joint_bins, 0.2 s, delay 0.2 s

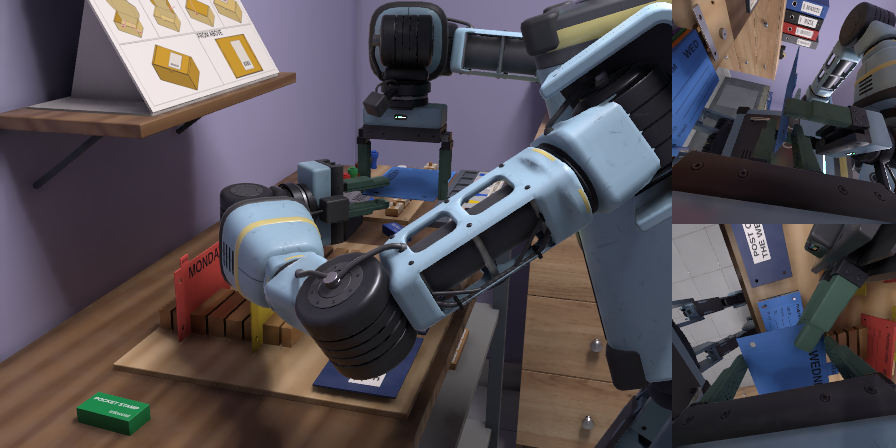R joints 111 13 -82 115 96 -96 13, 334 6 1055, 0 0 -100, 100 -1 0, 104. L joints 70 31 -61 91 147 -81 6, 365 28 1050, -65 -76 0, 0 0 100, 22. Torso joints 468. Base. Camera 73 1080 1357, 31 -90 -31, -95 -32 0

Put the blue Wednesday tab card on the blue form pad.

126 128 126 129 125 129 128 218 131 133 132 120 128 114 125 52 128 128 128 128
